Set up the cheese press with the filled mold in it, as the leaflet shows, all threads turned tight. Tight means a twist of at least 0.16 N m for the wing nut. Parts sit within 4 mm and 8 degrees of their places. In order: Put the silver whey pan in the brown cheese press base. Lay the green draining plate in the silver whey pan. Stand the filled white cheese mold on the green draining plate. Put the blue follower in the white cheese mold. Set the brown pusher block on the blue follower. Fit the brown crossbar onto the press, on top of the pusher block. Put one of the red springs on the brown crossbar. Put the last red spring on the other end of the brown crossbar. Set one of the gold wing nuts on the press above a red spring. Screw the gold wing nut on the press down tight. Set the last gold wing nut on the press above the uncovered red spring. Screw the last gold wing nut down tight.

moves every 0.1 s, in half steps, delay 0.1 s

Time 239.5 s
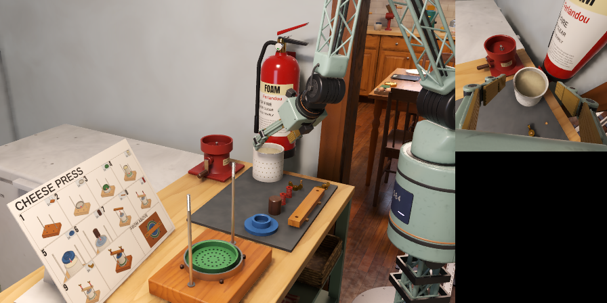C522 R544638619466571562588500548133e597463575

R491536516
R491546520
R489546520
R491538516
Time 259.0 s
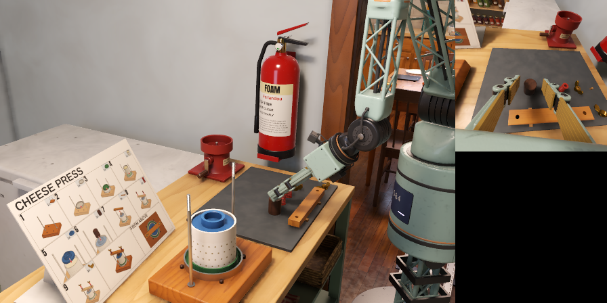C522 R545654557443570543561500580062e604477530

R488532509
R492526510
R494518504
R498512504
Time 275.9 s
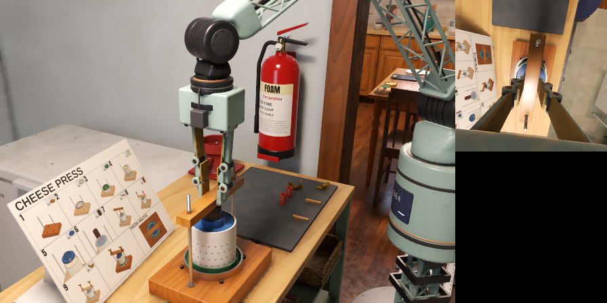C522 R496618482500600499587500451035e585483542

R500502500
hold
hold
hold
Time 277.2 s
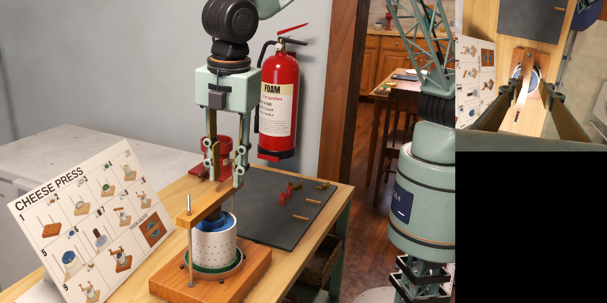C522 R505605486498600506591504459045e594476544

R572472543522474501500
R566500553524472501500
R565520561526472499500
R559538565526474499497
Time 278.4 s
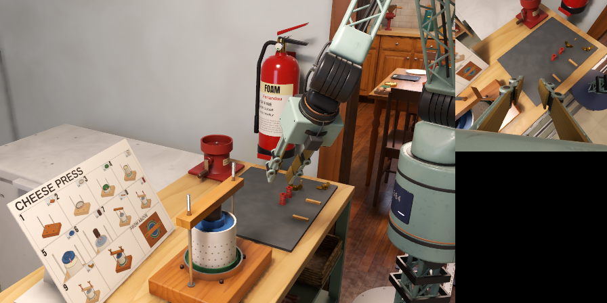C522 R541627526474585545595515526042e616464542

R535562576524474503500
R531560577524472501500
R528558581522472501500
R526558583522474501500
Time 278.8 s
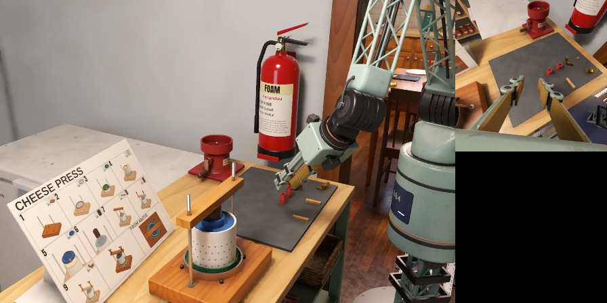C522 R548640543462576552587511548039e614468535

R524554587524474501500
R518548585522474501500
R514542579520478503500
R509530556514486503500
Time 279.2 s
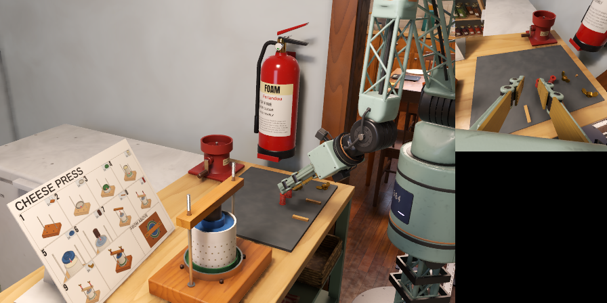C522 R552652562449567554575504566039e607476528

R507518532510492500500
R503508520506496498500
R500506510
R502504506502500500500
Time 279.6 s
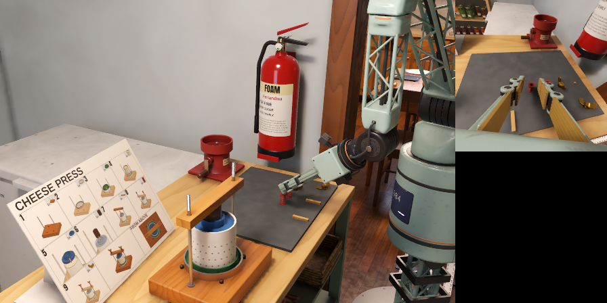C522 R553655568445563554571501571039e601483523

hold
R500500500
hold
hold
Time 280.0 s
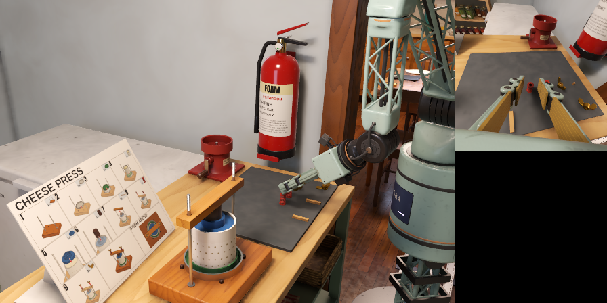C522 R553655569445563555571500571039e600484523

R498508504
R494518508
R490528510
R487532511
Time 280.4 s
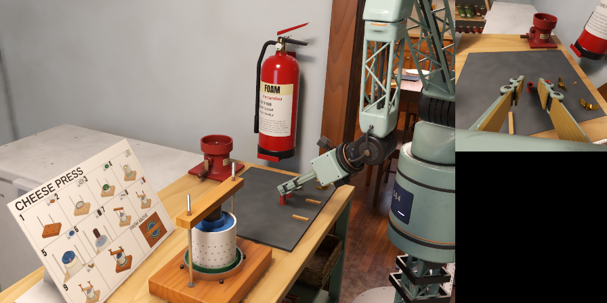C522 R552658570445563555571500571039e598486522

R489530512
R492524510
R494518506
R496510504
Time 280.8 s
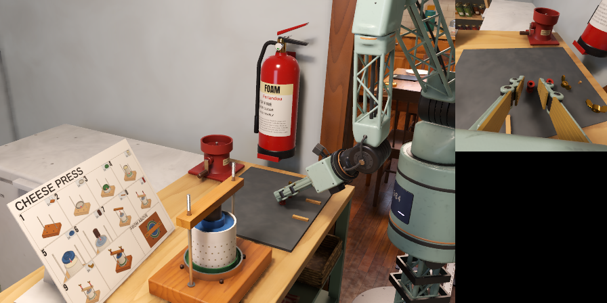C522 R550664572445563555571500571039e591493520

R498504502
hold
hold
R502500500500500500461
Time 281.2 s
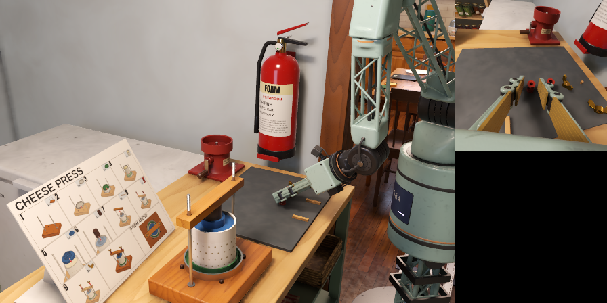C522 R549665572445563555571500571039e589494520

hold
R500500500
hold
hold
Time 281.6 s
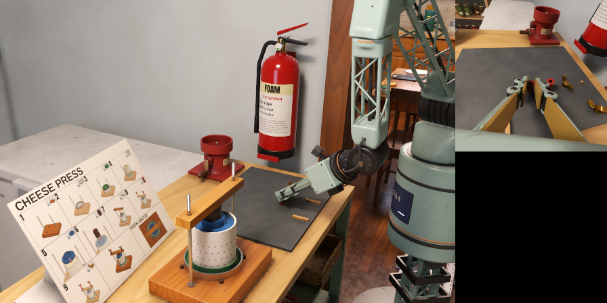C522 R550665573445563555571500571019e590494520

hold
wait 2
R500492500
R500482496
R497466486
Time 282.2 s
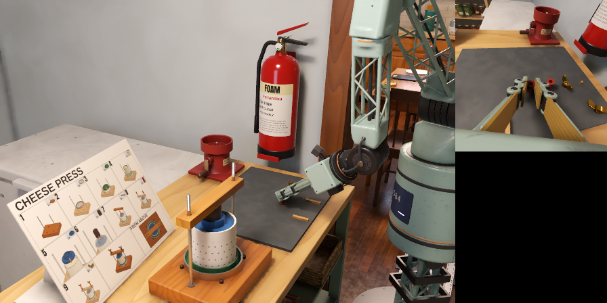C522 R549665572445563555571500571019e590494520

R493450474
R490438457500500500500
R487432441500498500500
R485428435500496500500
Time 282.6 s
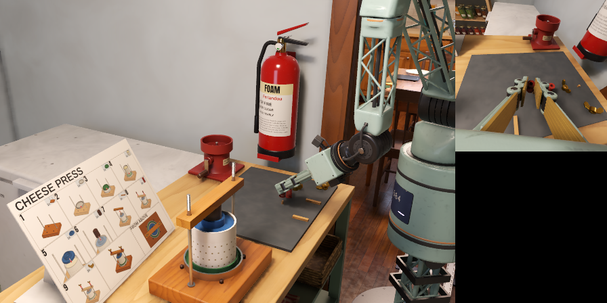C522 R548654567445563554570500571019e599483525

R483428433
R479428431500496502500
R477430429
R475432429502496502500
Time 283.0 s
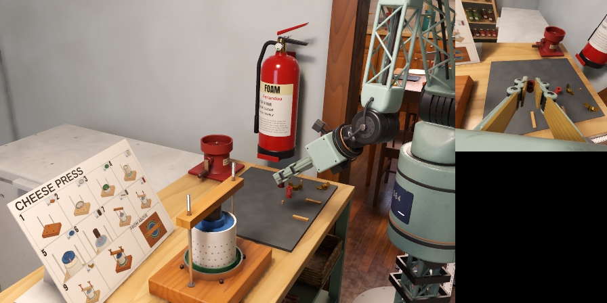C522 R545638552445564553569500572019e613471531

R471436427502494502500
R467440426500492504500
R465444426500492504500
R461446424500492502500
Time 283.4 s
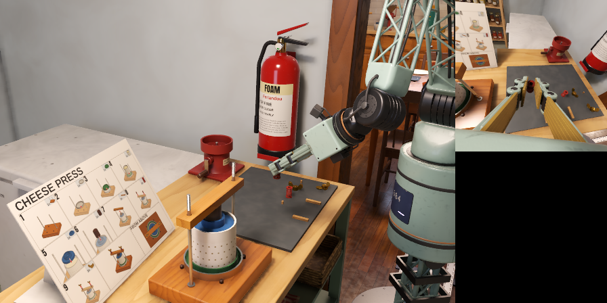C522 R539624535443564552567499574019e622465534

R457448424500492502500
R456452422500492504500
R456454422500490504500
R452458422500490504500
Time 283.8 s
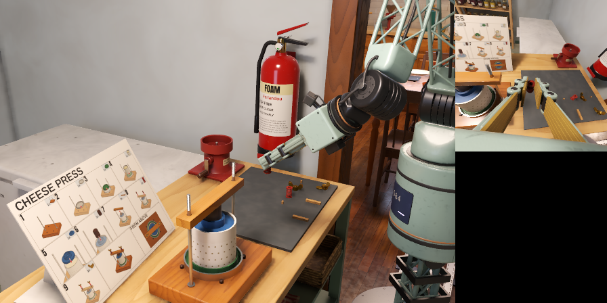C522 R530612518441564549564499577019e624464533

R450460422500490504500
R448462420500490504500
R446464421498490504500
R443468423498488504500
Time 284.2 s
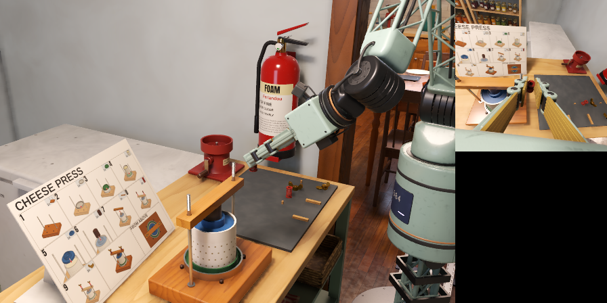C522 R520603501438564546559499580019e623467529

R442472421500488504500
R440476421500490504500
R436482421500490504500
R435488425498490504500
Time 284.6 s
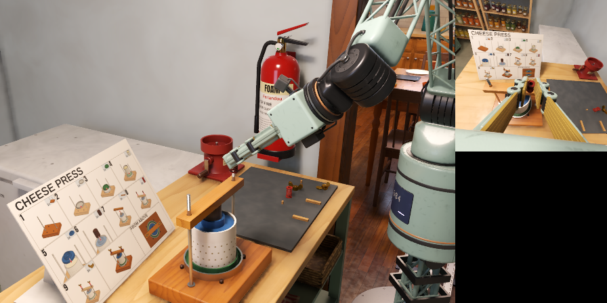C522 R508596483436564543555499584019e619473523

R433494427498490506500
R431502433
R435510441500494504500
R452512462500494504500
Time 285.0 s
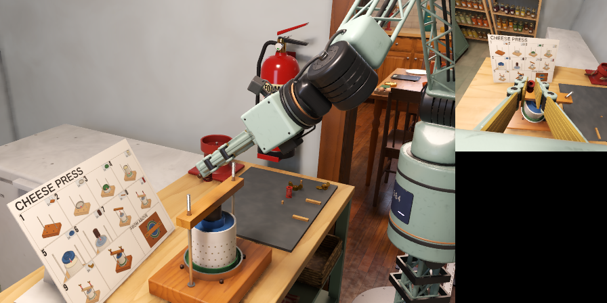C522 R494594467435564540551499586019e611483515

R471508479498494506500
R486504489
R492504496
hold
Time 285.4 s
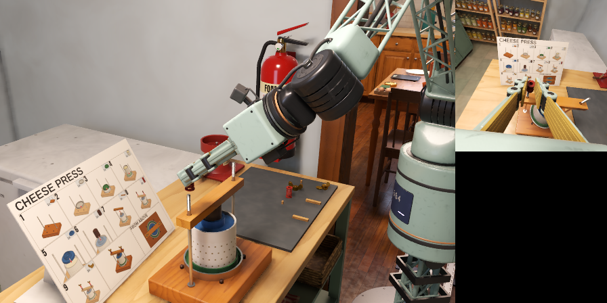C522 R486596460433563538549500587019e608488511

R498502500
hold
hold
R500502500
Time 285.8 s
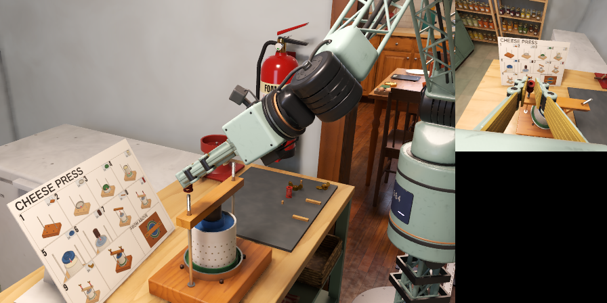C522 R486596460432563538549500587019e607488511

R500506500500500498500
R500512500
R500518500500500498500
R500522498
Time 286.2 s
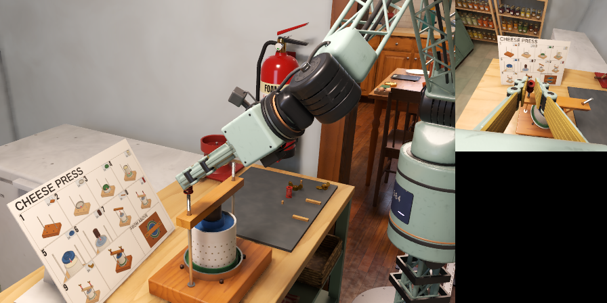C522 R486598460433564538549500587019e607489511

R500528498
R500534500
R500538500
R500536500
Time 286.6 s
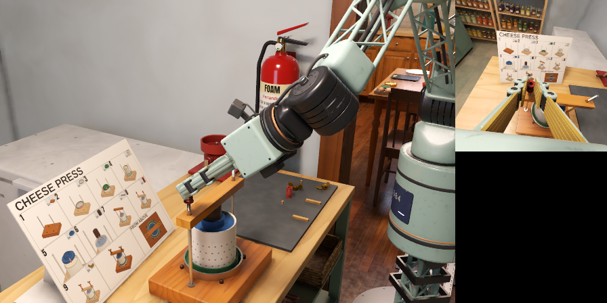C522 R486604460433564538549500587019e605491509

R500528500
R500518500
R500512500498500500516
hold
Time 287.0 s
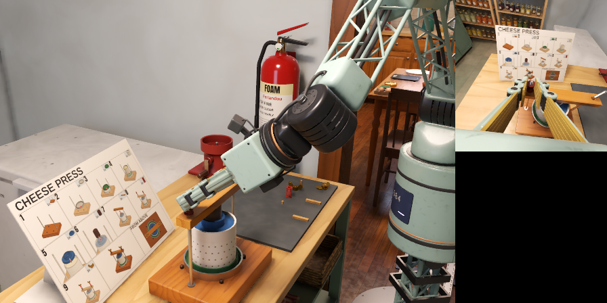C522 R486610460433564538549500587019e604494507

hold
hold
hold
hold
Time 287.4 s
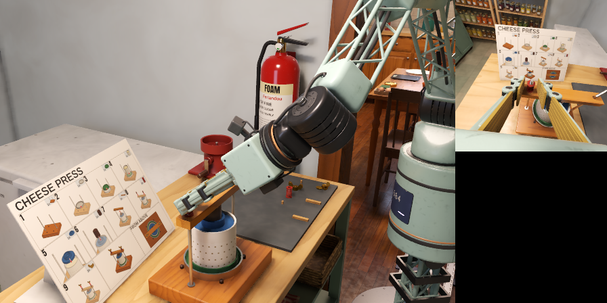C522 R486611460433564538549500587035e604494507

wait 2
R506492498
R516482497
R534468498
R548458502500502498500
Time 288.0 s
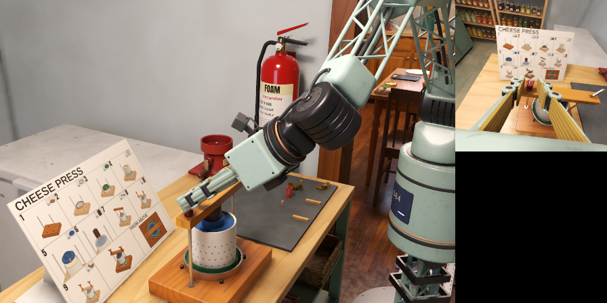C522 R488608459433564537549500587035e605493507

R563460519500506498500
R570476537500508498500
R571498557500510498500
R569516571500512496503
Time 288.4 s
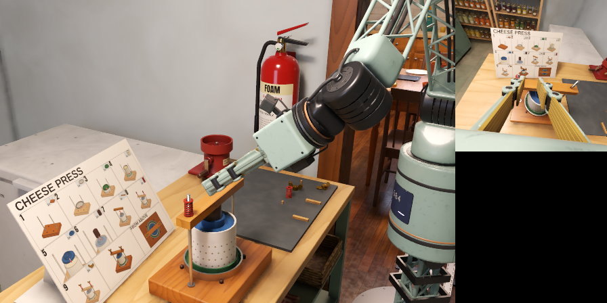C522 R502601465434564539551501586035e614483512

R562530579500514496500
R560534583500514496500
R556536583500514496500
R554540585500514494500
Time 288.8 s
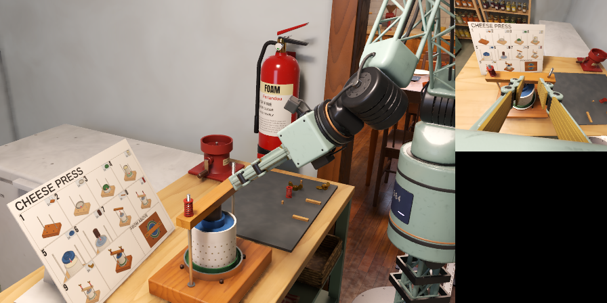C522 R516607482437565543557502582038e620476518

R552542584500514494500
R552542584500514494500
R552544582500514494500
R550544584500514494500
